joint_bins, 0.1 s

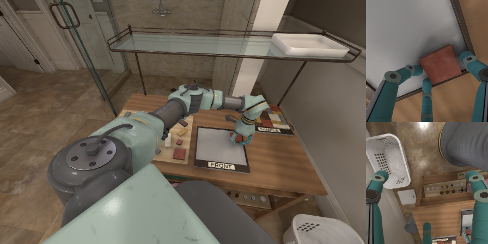R joints 91 59 -77 131 -124 125 119, 367 -265 234, 0 0 -100, 0 100 0, 142, tips 0 -82 147, 71 41 147, -71 41 147. L joints 75 26 -88 69 -130 98 53, 587 180 29, -3 0 -100, 77 64 -2, 56, tips 0 73 146, 15 -8 147, -15 -9 147. Torso joints 326. Base. Head 47 46. Camera 81 58 622, 47 51 -72, 73 -68 0

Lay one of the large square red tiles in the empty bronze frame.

128 128 128 128 128 128 128 255 128 128 128 128 128 128 128 128 128 129 129 125 135 120 128 136 100 128 128 128 128 128 128 128 128 128 128 128 128 128 128 128
